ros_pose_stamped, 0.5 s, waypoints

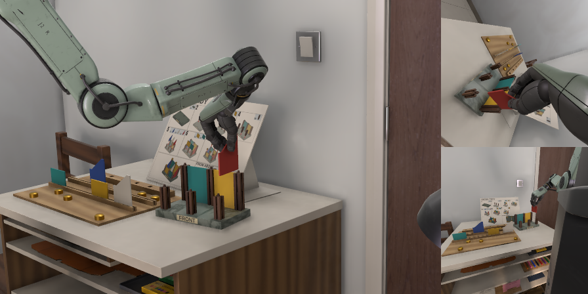R 568 274 203, 26 35 -90, -78 63 2, 0, tips 20 47 148, 30 65 150, 8 64 150, -13 51 68. Base. Camera 451 -1491 581, 6 98 -21, 100 -6 -4
pose: {position: {x: 0.5679, y: 0.2739, z: 0.2028}, orientation: {x: -0.419, y: 0.879, z: 0.106, w: 0.200}}
gripper: {position: 0.0000}
thumb: {thumb_x: 0.0195, thumb_y: 0.0468, thumb_z: 0.1484}
index: {index_x: 0.0302, index_y: 0.0652, index_z: 0.1497}
middle: {middle_x: 0.0078, middle_y: 0.0644, middle_z: 0.1496}
ring: {ring_x: -0.0133, ring_y: 0.0509, ring_z: 0.0678}
base: {forward: 0.0000, left: 0.0000, turn_left: 0.000}

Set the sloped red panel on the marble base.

pose: {position: {x: 0.5664, y: 0.2724, z: 0.1465}, orientation: {x: -0.426, y: 0.877, z: 0.105, w: 0.197}}
thumb: {thumb_x: 0.0207, thumb_y: 0.0611, thumb_z: 0.1431}
index: {index_x: 0.0289, index_y: 0.0584, index_z: 0.1470}
middle: {middle_x: 0.0071, middle_y: 0.0574, middle_z: 0.1461}
ring: {ring_x: -0.0133, ring_y: 0.0510, ring_z: 0.0677}
base: {forward: -0.0002, left: 0.0000, turn_left: 0.000}
